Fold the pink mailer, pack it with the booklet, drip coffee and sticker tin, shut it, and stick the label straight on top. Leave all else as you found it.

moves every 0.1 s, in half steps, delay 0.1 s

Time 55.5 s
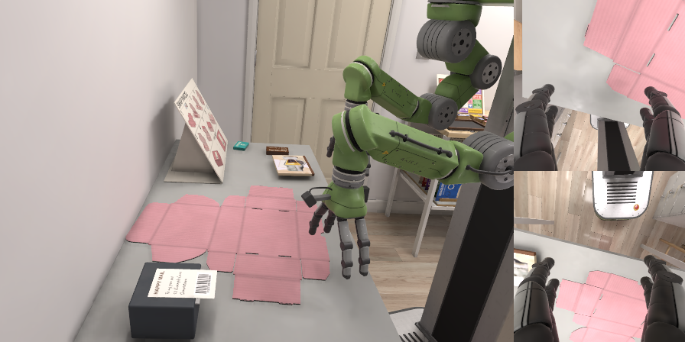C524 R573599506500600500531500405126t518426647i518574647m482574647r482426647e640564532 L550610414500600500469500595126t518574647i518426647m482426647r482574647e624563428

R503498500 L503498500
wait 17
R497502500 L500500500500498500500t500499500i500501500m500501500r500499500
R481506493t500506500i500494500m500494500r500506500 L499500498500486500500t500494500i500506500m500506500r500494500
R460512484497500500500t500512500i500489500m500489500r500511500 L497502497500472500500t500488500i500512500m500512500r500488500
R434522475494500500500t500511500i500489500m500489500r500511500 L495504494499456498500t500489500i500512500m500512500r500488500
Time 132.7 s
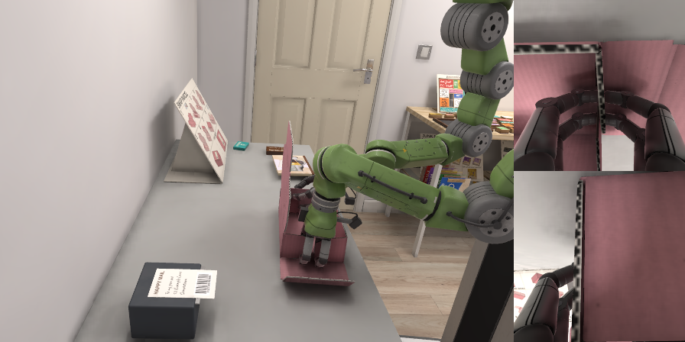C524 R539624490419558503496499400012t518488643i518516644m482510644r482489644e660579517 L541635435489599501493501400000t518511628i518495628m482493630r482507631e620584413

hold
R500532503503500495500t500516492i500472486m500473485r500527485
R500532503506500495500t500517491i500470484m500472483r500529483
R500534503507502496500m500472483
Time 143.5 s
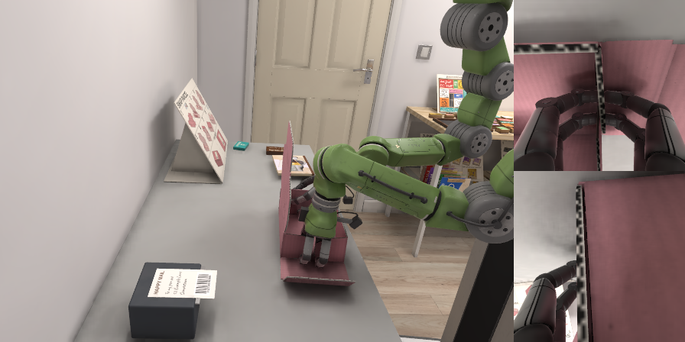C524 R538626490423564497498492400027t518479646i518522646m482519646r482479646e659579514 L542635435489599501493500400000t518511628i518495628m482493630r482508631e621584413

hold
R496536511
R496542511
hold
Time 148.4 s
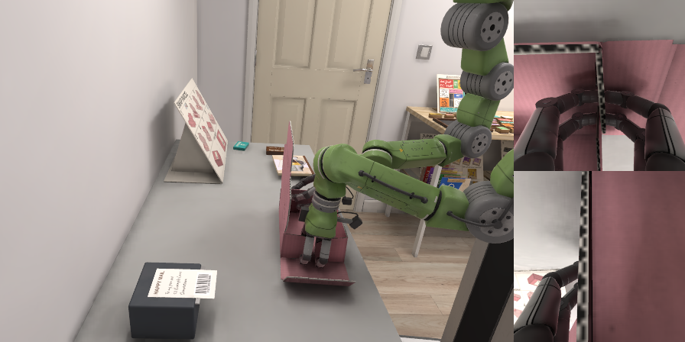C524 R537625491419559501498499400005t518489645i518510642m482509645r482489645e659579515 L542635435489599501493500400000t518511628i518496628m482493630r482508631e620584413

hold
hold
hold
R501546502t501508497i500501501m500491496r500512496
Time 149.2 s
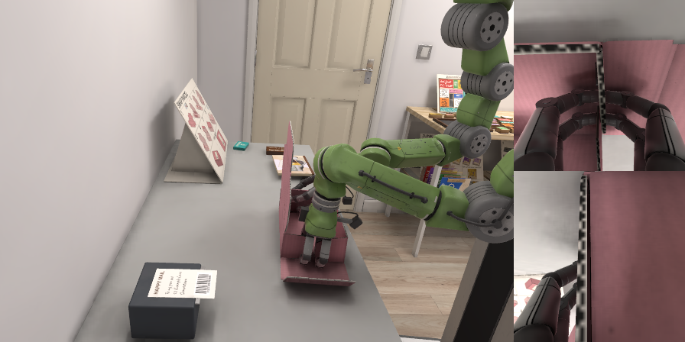C524 R538626490422562498498495400011t518486647i518513644m482508645r482487646e658579514 L542635435489599501493500400000t518511628i518496628m482493630r482508631e620584413

R500552506i500503501m500497499r500508498
hold
Rm500497499r500507498
R498552504i500501500r500506498
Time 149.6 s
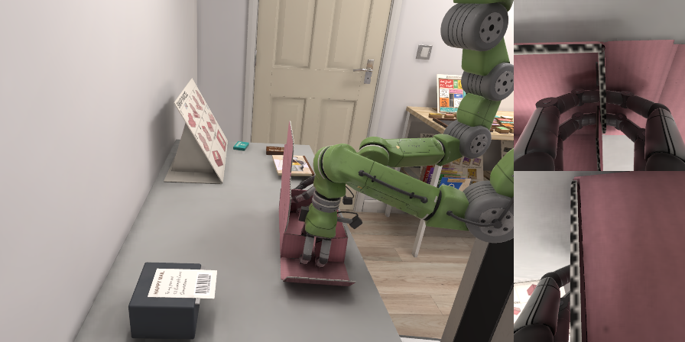C524 R538626490422563498496492400015t518485647i518516645m482509645r482488646e658579514 L542635435489599501493500400000t518511628i518496628m482493630r482508631e620584413

Rt500506498
hold
Ri500501500m500497499
hold
R498554501
R497558500
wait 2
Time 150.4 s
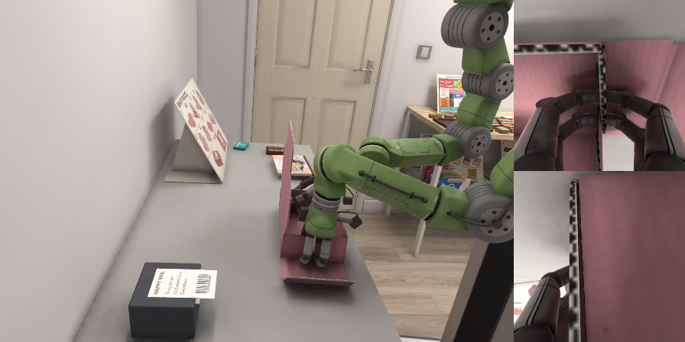C524 R538626490422563498495491401015t518486647i518517645m482510645r482489646e658579514 L542635435489599501493500400000t518511628i518496628m482493630r482508631e620584413

hold
R499562498
R497564497
R499566496
hold
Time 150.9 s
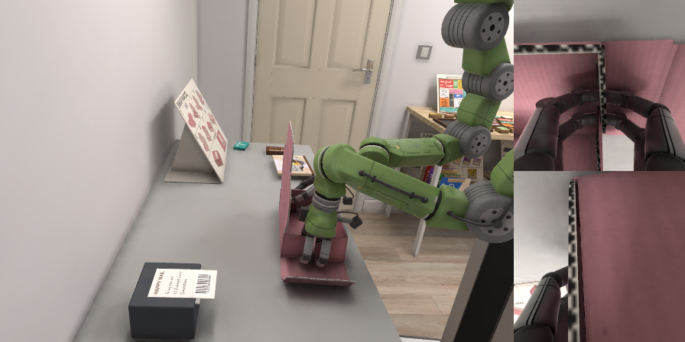C524 R538626491422563499494491401015t518487646i518517645m482511646r482490646e658579514 L542635435489599501493500400000t518511628i518496628m482493630r482508631e620584413

hold
R499568496
R498572494
hold
R499572493
hold
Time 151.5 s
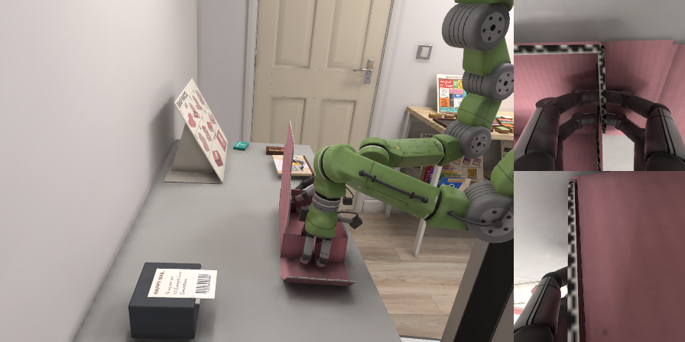C524 R538626491422563499493490401014t518487646i518517645m482512646r482490645e658579514 L542635435489599501493500400000t518511628i518496628m482493630r482508631e620584413

hold
R499572493523490509500
R499572496526490509500
R499572496526490512500
R499570496526490512500t501503499
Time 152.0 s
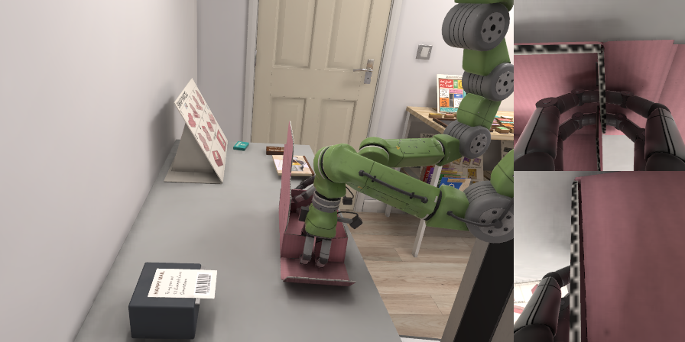C524 R538626491422563501493493400013t518488646i518517645m482513646r482491645e657579514 L542635435489599501493500400000t518511628i518495628m482493630r482508631e620584413

R499572496
R499572496522490510500r500502499
hold
hold
R499572496523490512500
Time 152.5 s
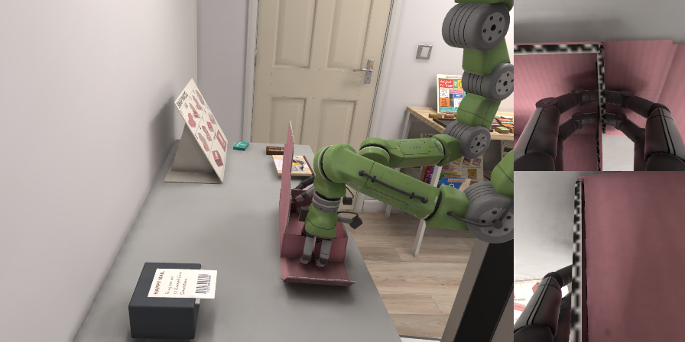C524 R538626491423563502493495400012t518489646i518517645m482513646r482491645e657579514 L542635435489599501493500400000t518511628i518495628m482493630r482508631e620584413

R497572497528490511500
R499572498 Lm500510494r500489493
R500572497525490510500
hold
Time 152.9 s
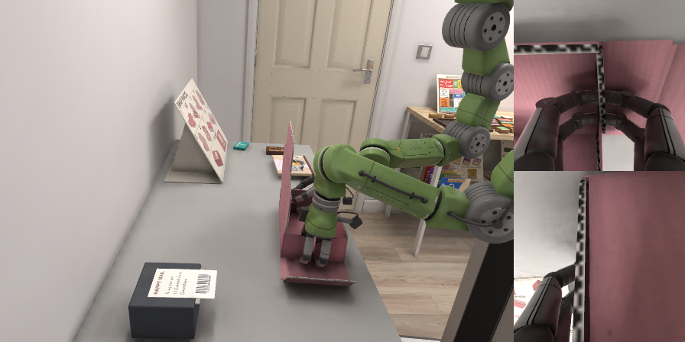C524 R538626492422563504493498400011t519490645i518517645m482514646r482492645e657579515 L542635435489599501493501400000t518511628i518495628m482493630r482508631e620584413

hold
hold
R499576498523490509500
R499580498
R499580498523490509500
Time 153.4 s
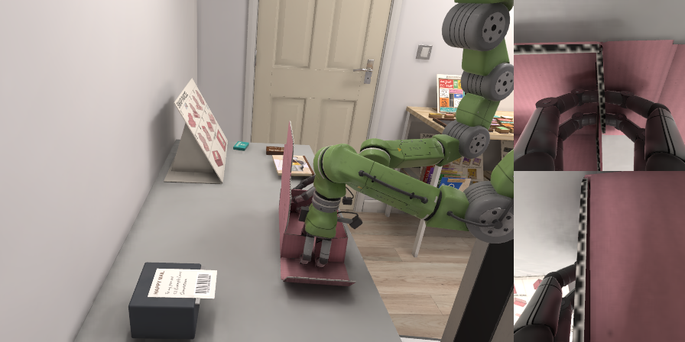C524 R538626492422563505493499400011t519491645i518517645m482515646r482492645e657579515 L542635435489599501493500400000t518511628i518495628m482493630r482508631e620584413

hold
hold
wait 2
R499584496
R499588496
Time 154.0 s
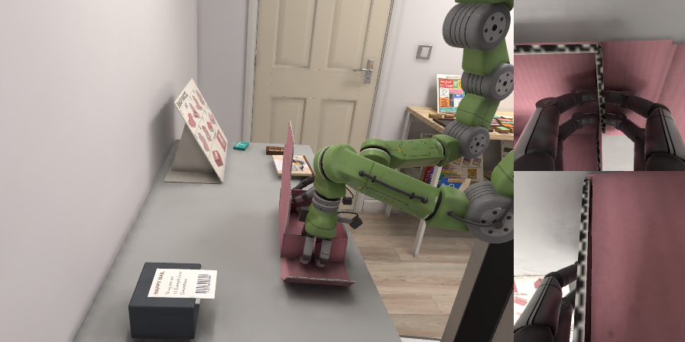C524 R538626492422563506493500400011t519491645i518517645m482515647r482493644e656579515 L542635435489599501493500400000t518511628i518495629m482493630r482508631e620584413

hold
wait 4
R499592496
R499596496
hold
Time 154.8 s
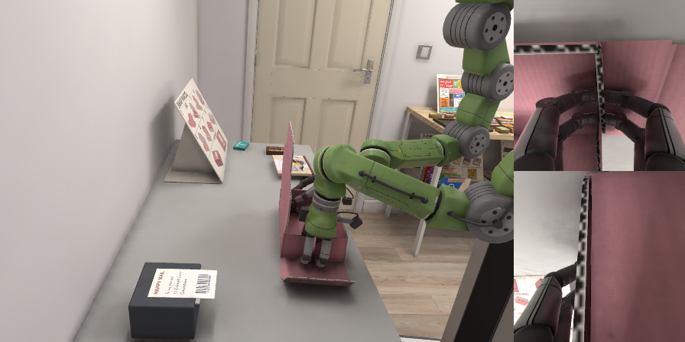C524 R538626492422562506492500400011t519491645i518517645m482516647r482493644e656579514 L542635435489599501493500400000t518511628i518495629m482493630r482508631e620584413

R492506499500500497500 L492506499
hold
L494506500
Rm500495498r500502499
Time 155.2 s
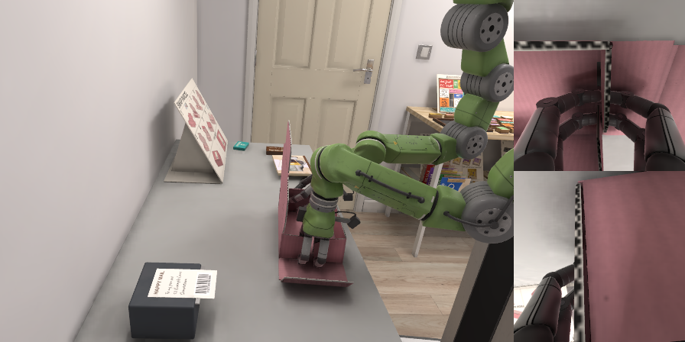C524 R536627491427568503494499400012t519490645i518517645m482513646r482491645e655580514 L540635435490600501493501400000t518511629i518496629m482493630r482508631e619585413

R505500506m500493497
R504500505502502512500t500504499i500496499m500488496r500506498 L508508501500500500500t500492496i500513493m500512492r500486491
R503498500503498513500t500509496i500488496m500481492r500513494 L506512500i500513492m500513492
R503498497503496513500t500511494i500484494m500476489r500517491 L504516499i500514492
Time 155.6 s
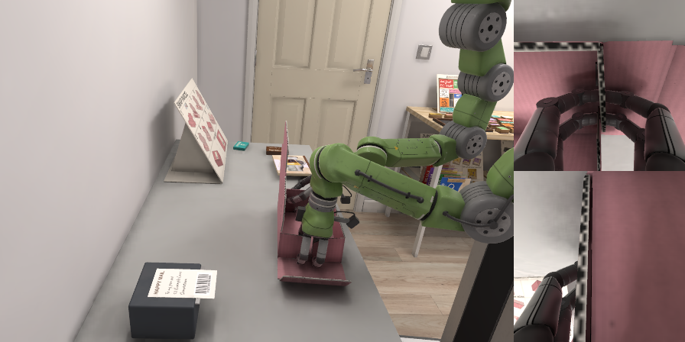C524 R537626492423564505494500400008t519491645i518516644m482513647r482492645e657579515 L540635435490599501494500400000t518511629i518496629m482493630r482508630e619584413

Ri500488495r500518491 L504520499
R499502498m500479489r500519490 L504522499
R497510497i500491496m500480490
R497518497
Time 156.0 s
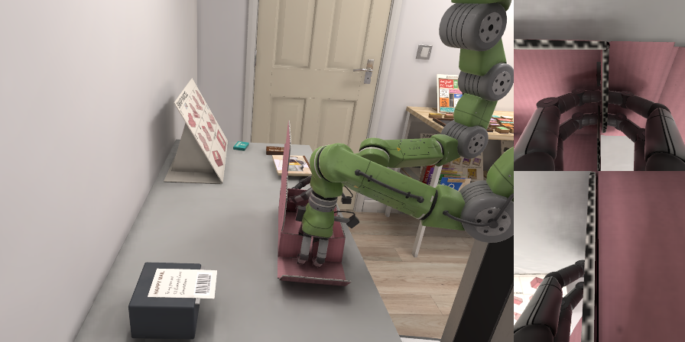C524 R537626492423563504496502400004t519492645i518512643m482511646r482491645e657579515 L540635435490599501494500400000t518511628i518496629m482493630r482508630e619584413

R497526500
R497532500501502510500i500490496m500480490r500518491
R497538500
R497542503
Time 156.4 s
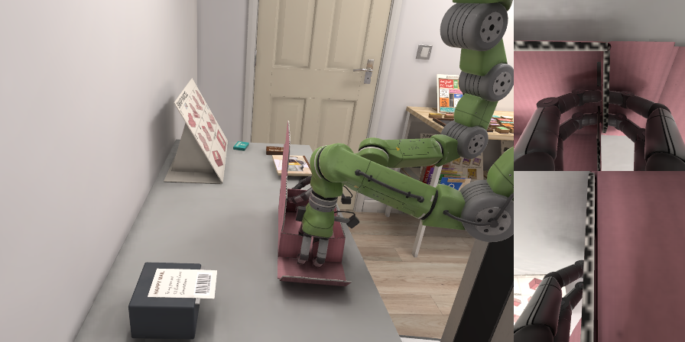C524 R537626491423564503497501400004t519490645i518511643m482510646r482490645e657579514 L540635435489599501494500400000t518511629i518496629m482493630r482508630e619584413

R497546503
R497548503
hold
R493504495502500499500 L495504497
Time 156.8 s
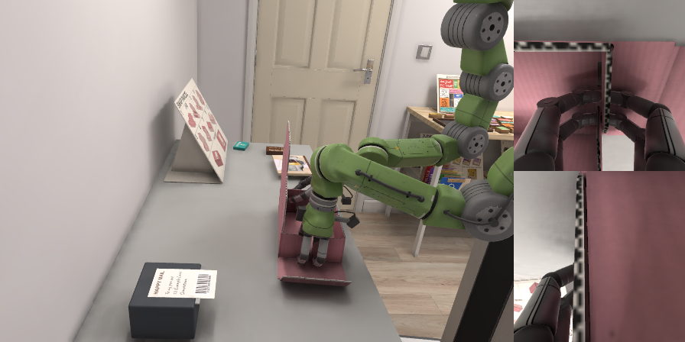C524 R537626491423564501495495400004t518489645i518509642m482510646r482491644e657579514 L540635435489599501494500400000t518511629i518497629m482493630r482508630e619584413

hold
R490506501
Ri500490495m500479489
hold
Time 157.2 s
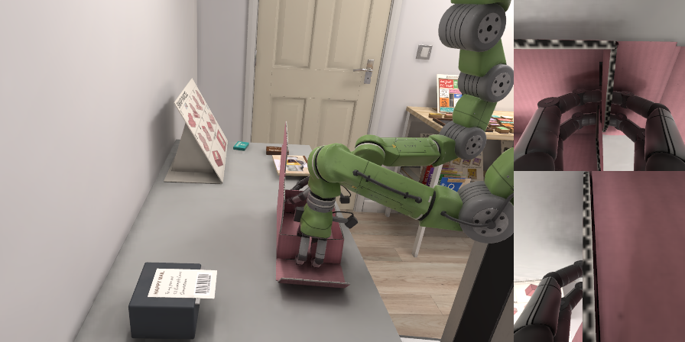C524 R536626490424565501496496400004t518490645i518510643m482511646r482491644e656580514 L539635434490600501494501400000t518511629i518497629m482493630r482508631e619584413

L503506503500500500500
R503504500501502504500t500511496i500491496m500480490r500516493 L504508502
R504500499507500505500 L503512500
R504498499510500505500 L503516500i500512493m500512493r500487492
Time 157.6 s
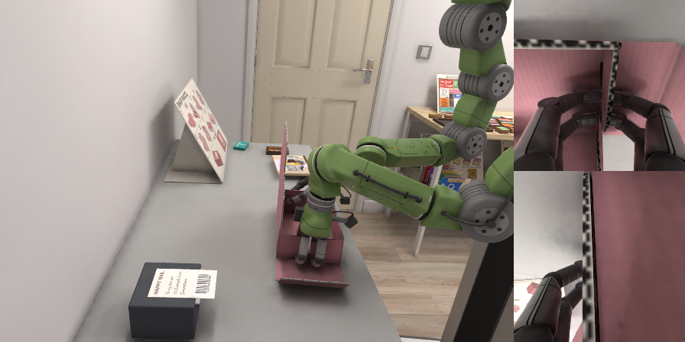C524 R536626490423564502496497400004t519490645i518511643m482511646r482491644e656580514 L539635435490599501494501400000t518511629i518497629m482493630r482508631e619584413

R503498500507502505500 L503520500
R499502498504502505500t500509495m500481490
R499510498504502505500t500508496 L503520500
R497514500505500503500 Lt501492497i500511494
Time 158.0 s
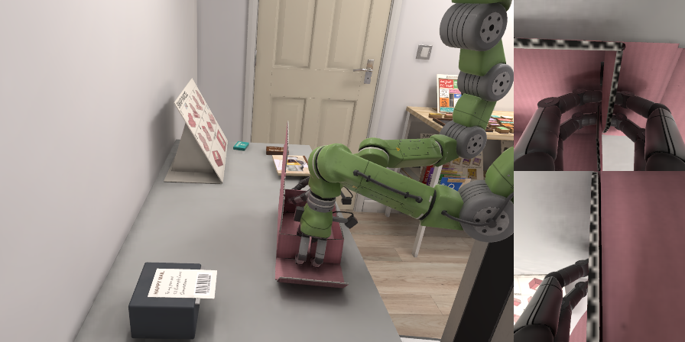C524 R537626490423564505496502400004t519491645i518512643m482510646r482491645e656580515 L539635435490599501494501400000t518511629i518497629m482493630r482508630e618584413

R498520501505502503500m500482491
R498524501r500516492
R497528503504502505500t500509496i500493497m500483492r500516493
R497530503
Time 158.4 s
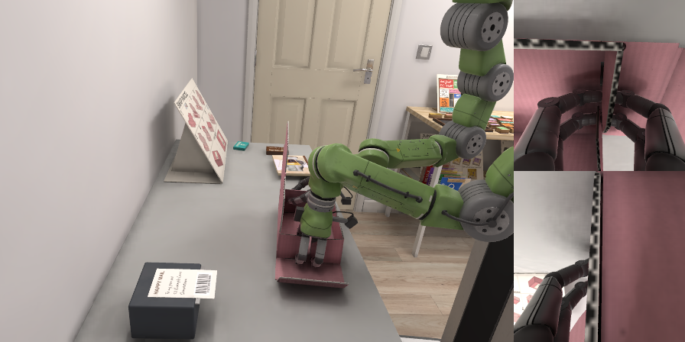C524 R537626490424564505497504400004t519491645i518512643m482510646r482490645e655580515 L539635435489599501494500400000t519511629i518497629m482493630r482508630e618584413

R498530504504504505500
hold
hold
R497534503505504506500
R497538503
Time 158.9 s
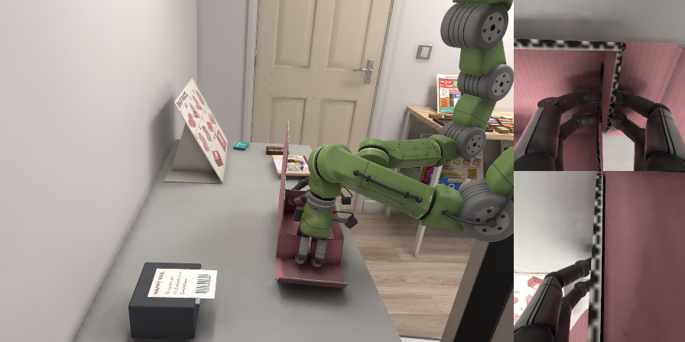C524 R537627490424564505497505400004t519492645i518512643m482510646r482490645e655580515 L539635435489599501494500400000t519511629i518497629m482493630r482508630e618584413

hold
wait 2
R498542504
R498546504505506506500
hold
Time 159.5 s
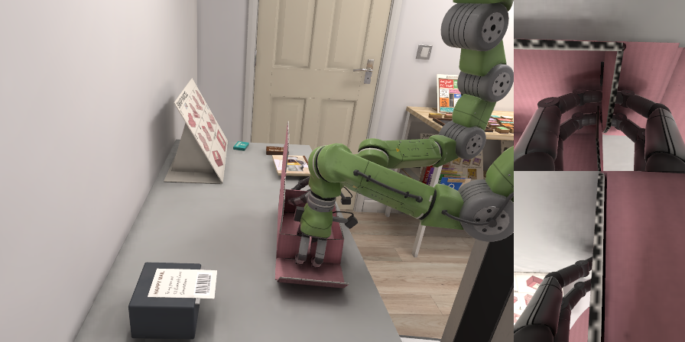C524 R537627490424564505498506400004t519492645i518512643m482509645r482489645e655580514 L539635435489599501494500400000t519511629i518497629m482493630r482508630e618584413

R498546504
hold
hold
R498550504
R498554504
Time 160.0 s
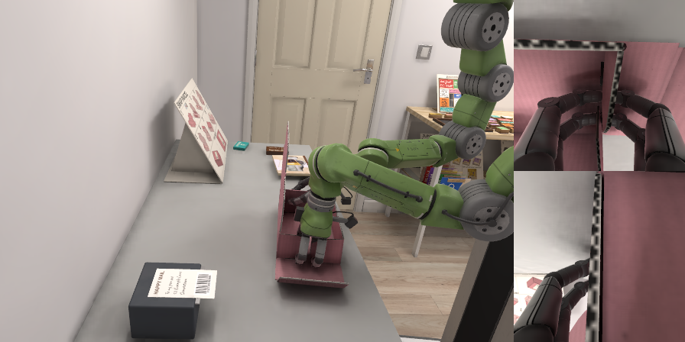C524 R537627490424565505497504400004t518491645i518512642m482509645r482490645e655580514 L539635435489599501494500400000t519511629i518497629m482493630r482508630e618584413

hold
hold
hold
R501542507512504505500
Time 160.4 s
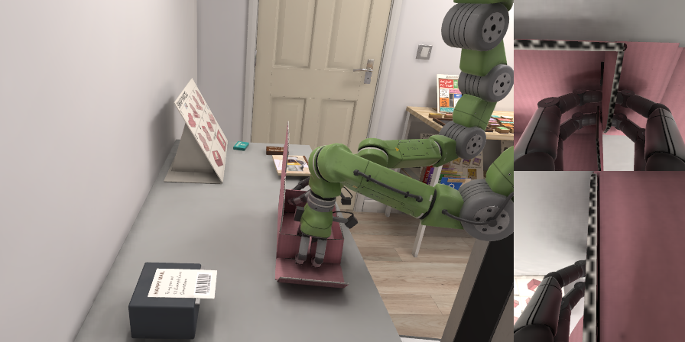C524 R537627490424565504496502400004t518491645i518511642m482509645r482490645e655580514 L539635435489599501494500400000t519511629i518497629m482493630r482508630e618584413

R502530506508506506500
R502516506504508507500 L504514502500500500500
R503506503498508507500 L504508502
R503502503498506507500 L504506502498502494500
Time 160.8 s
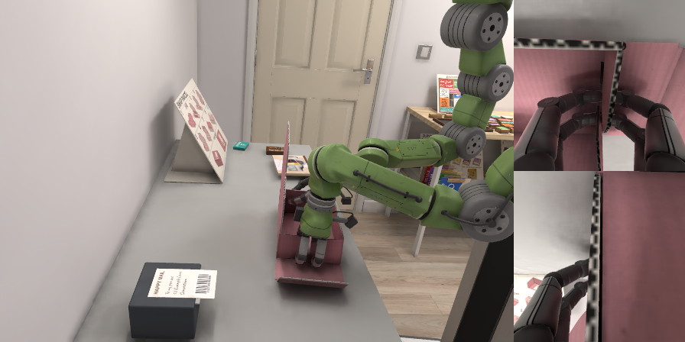C524 R537626490424565505496502400005t519491645i518512643m482510646r482490645e656580515 L539635435489599501494500400000t519511629i518497629m482493630r482508630e619584413

R501502502 L504504502498502488500
R501502502 L504504502501500492500
R501502502500504506500
hold
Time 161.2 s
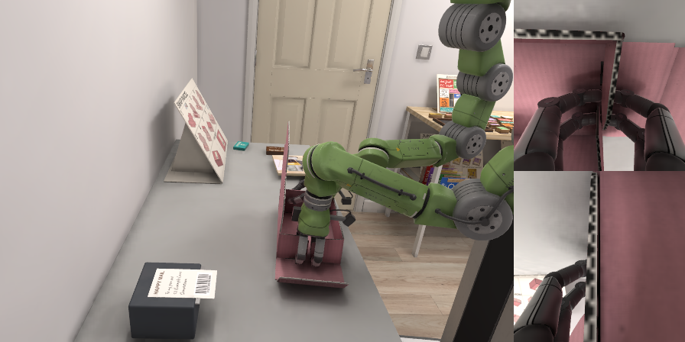C524 R537626490424564505495502400005t519492645i518512643m482511646r482491645e656580515 L539635435495600500494500400000t519511630i518497630m482493630r482508630e616584414

hold
L504504502499500493500
L504500502500500487500
Rt500508496i500492497m500481490r500514493 L504500502499502490500
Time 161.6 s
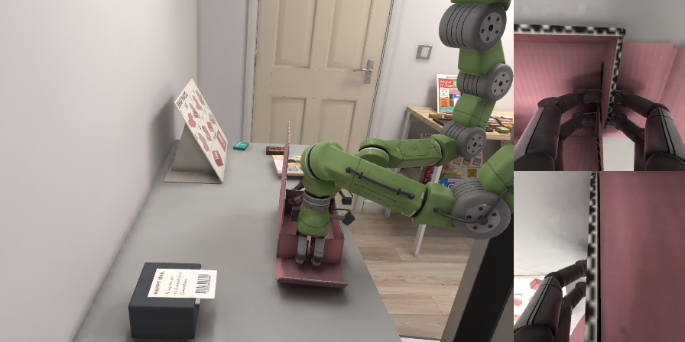C524 R537626490423564505495502400005t519492645i518512643m482511646r482491645e656580515 L539635435499600500494500400000t519511630i518497630m482493630r482508630e614583415

L503502503500502494500
Lt499492495i500511492r500488494
hold
hold
R501508502501504504500
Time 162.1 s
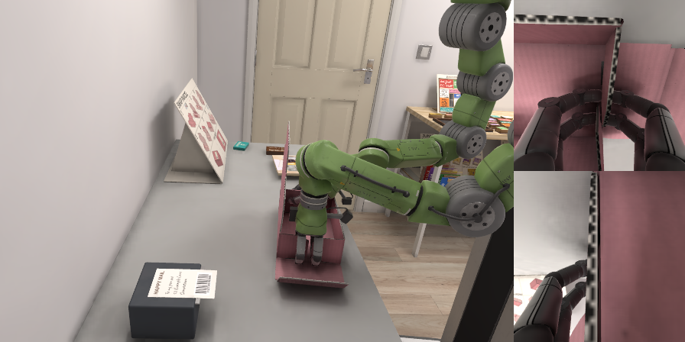C524 R537626490424564505495502400005t519492645i518512643m482511646r482491645e656580515 L539634435500600500493500400000t518511630i518497630m482493630r482508630e613582415

R501514502504504505500
R501518502505504503500
R501524502507504505500
R501528504m500483492r500515493
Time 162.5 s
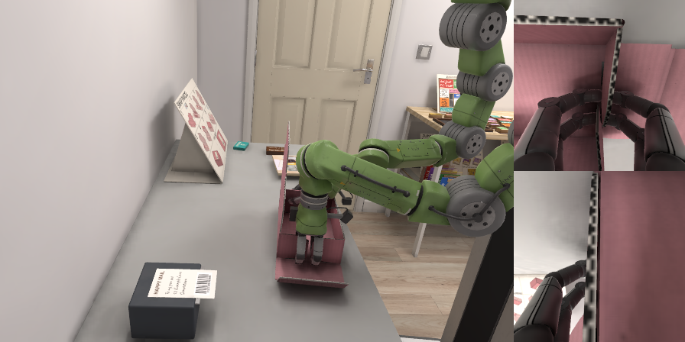C524 R537627490424564506495504400004t519492645i518512643m482511646r482491645e656580515 L539634435500600500493500400000t518511630i518497630m482493630r482508631e612582415

R501532504504504505500 Li500512491m500511493
hold
hold
hold
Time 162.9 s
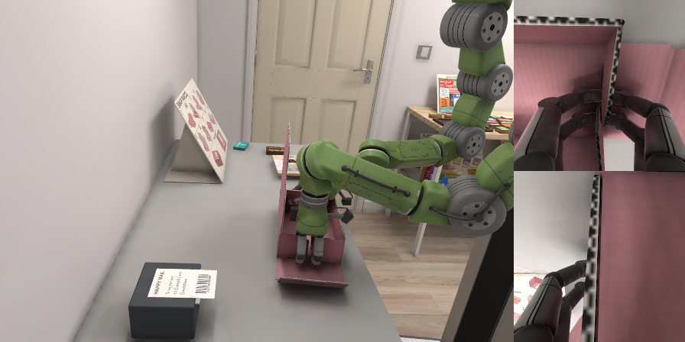C524 R537627490424564506496505400004t518492644i518512643m482510646r482490644e655580515 L540634435500600500493500400000t518511630i518497630m482493630r482508631e612582415

hold
R502536506504506505500
R502540506505506506500
hold
